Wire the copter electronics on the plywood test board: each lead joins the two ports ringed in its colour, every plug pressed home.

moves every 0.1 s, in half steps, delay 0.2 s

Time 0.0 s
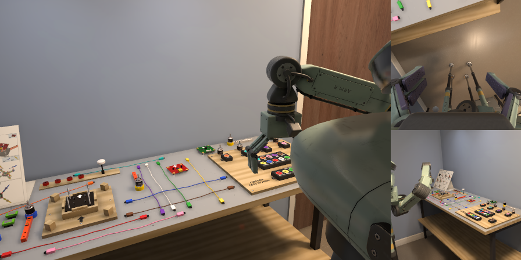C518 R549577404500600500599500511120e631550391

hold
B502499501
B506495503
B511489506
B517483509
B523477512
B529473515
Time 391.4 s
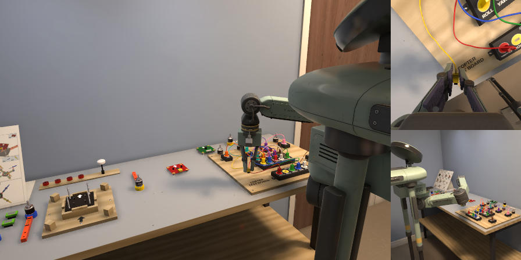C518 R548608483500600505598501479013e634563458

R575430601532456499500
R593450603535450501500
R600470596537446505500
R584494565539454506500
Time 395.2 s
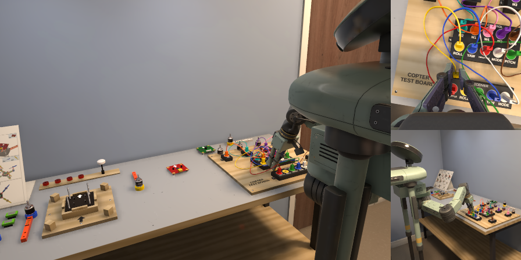C518 R574619495491598516590501544013e655579438

R500502500482506491500
R500498500493502496493
R502488501500500500494
R501476503502500501494e500470493
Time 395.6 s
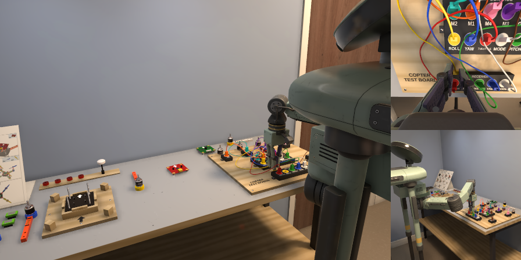C518 R574619495500600500593500538013e649573446

R499462502e498450489
R502450501e494450491
R509438497e499462487
R523436491
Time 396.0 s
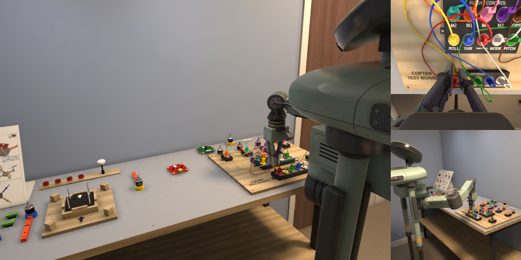C518 R574613495500600500593500537012e648566445

R540466483
R548506481
R535528487
R515530495
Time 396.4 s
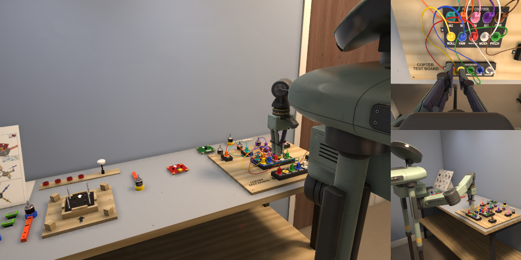C518 R580604492500600501593500537012e652563439

R500522500
R499512502
hold
R500502500
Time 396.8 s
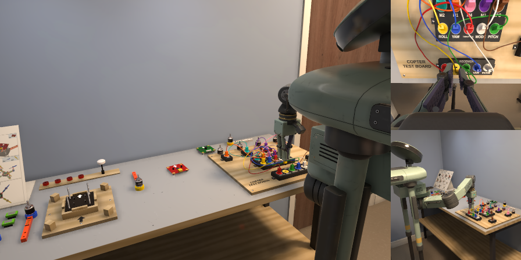C518 R583609491500600500593500537012e654566437

hold
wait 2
R500510500511500505500
R500518500524500511500
R501520498527500510500
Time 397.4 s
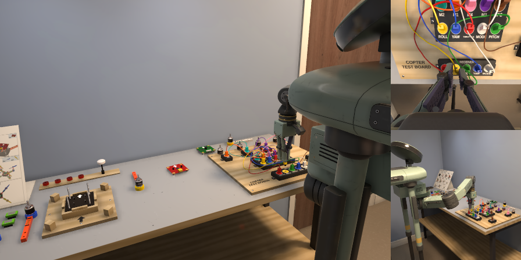C518 R583609492500600501593500537012e654567436

R500514500521500509500
R497508501513500506500
R500504500
hold
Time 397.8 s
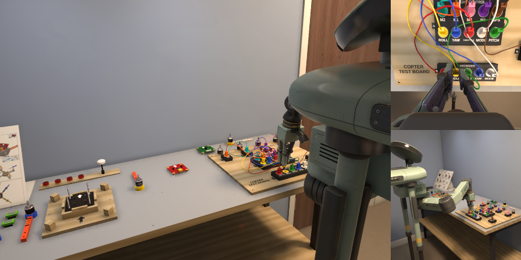C518 R583613491493598517593500537012e660573429

hold
hold
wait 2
R505502489503500499500
R509504479504500501500
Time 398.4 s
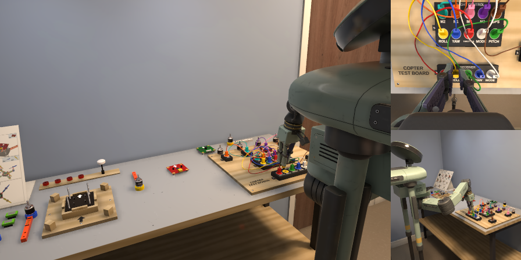C518 R583613491492598518593500537012e660573429

R506506483
R502508494
R498510503
R498510506
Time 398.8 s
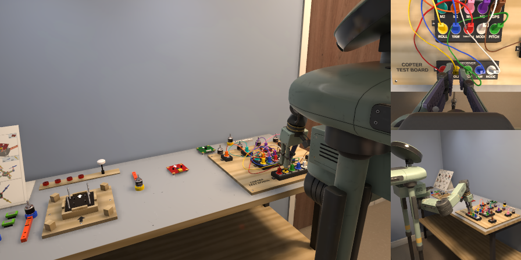C518 R584614489492598521593500537012e662574425

R499512504
R499518502
R500522500
R500526500
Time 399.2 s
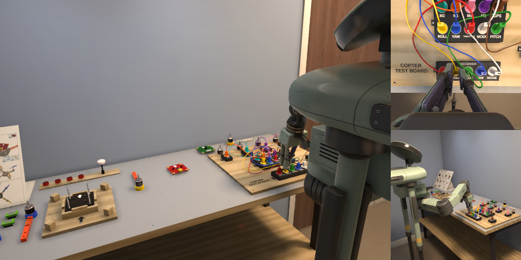C518 R584615489492597521593500537012e662575426

hold
R499518502
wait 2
R499510502
R500502500
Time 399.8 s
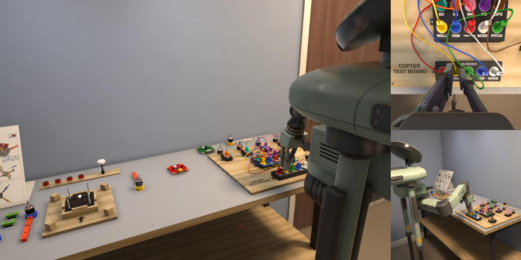C518 R584617489492597521593500537012e662576425

R500500500
R500498500
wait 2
R500498500500500500510
R500498500500500500507
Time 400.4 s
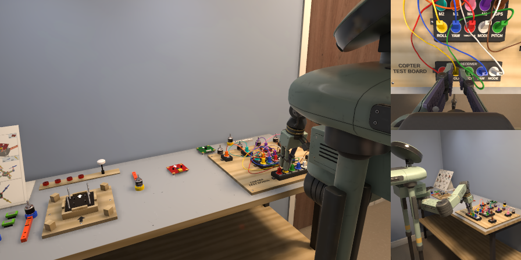C518 R584617489492598520593500537012e662575426

hold
hold
hold
hold
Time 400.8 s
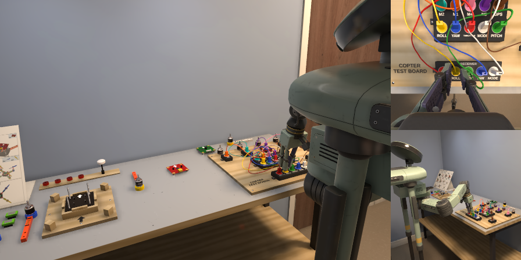C518 R584616489492598520593500537019e662575426

R500484500
R500462500
R498432503498500499500
R496410509496500499540
R491398525491500496540
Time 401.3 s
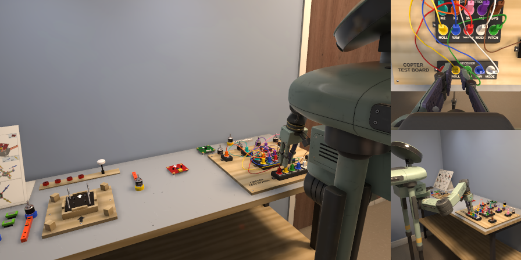C518 R584609489492598520593500537019e661571426

R485400541484500495540
R478406555479500491540
R477416561478500490540
R483440548482500491540
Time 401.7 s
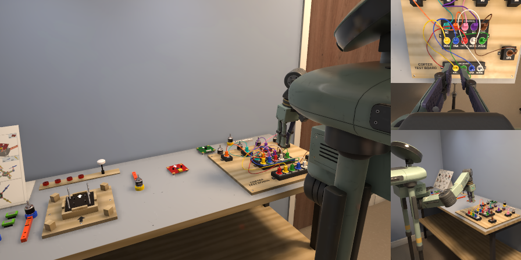C518 R581588497495599510593501537019e651558437

R488462533487500494540
R495482516495500497540
R498494506
hold
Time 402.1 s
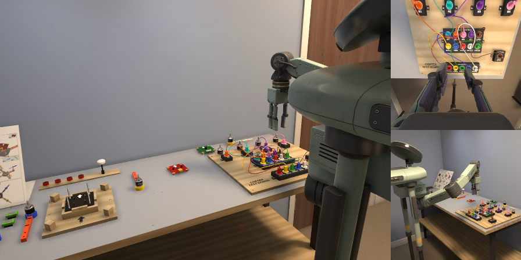C518 R579579504500600500593500538046e640550446

hold
hold
hold
hold
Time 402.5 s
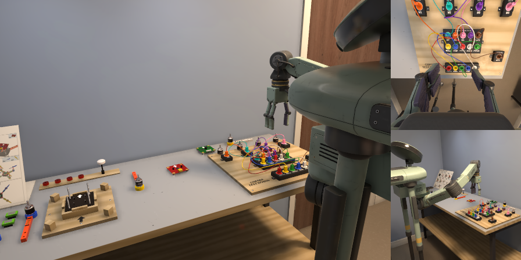C518 R579579504500600500593500538069e640550446

hold
hold
hold
hold
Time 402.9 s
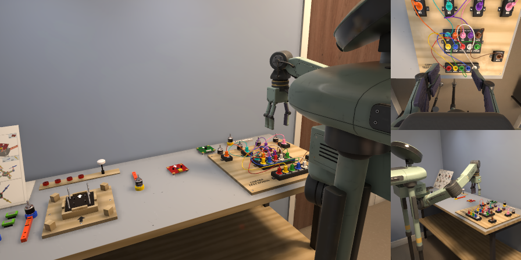C518 R579579504500600500593500537069e640550446

hold
hold
hold
hold
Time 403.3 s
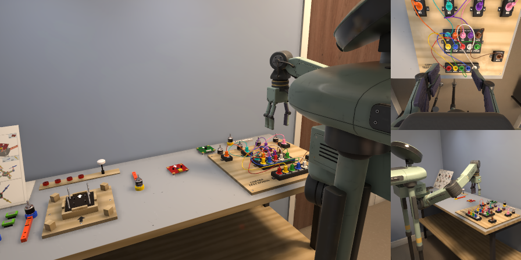C518 R579579504500600500593500537069e640550446

done
